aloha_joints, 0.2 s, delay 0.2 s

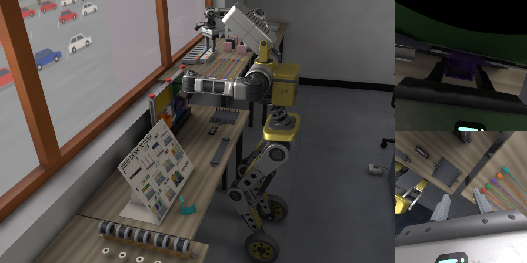R joints 148 49 -130 92 -56 98 160, 419 -300 423, 0 0 -100, 79 -62 0, 51. L joints 90 2 -104 75 -110 71 -99, 532 -46 148, 39 0 -92, 2 -100 0, 57. Torso joints 379. Base. Camera -246 1697 1055, 31 -81 -50, -94 -34 -4
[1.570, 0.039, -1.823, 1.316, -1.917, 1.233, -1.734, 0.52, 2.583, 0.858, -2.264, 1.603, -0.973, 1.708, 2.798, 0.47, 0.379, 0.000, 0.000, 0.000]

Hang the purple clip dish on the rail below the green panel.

[1.556, 0.038, -1.832, 1.309, -1.925, 1.219, -1.734, 0.48, 2.582, 0.857, -2.264, 1.602, -0.972, 1.708, 2.797, 0.47, 0.379, 0.000, 0.000, 0.000]
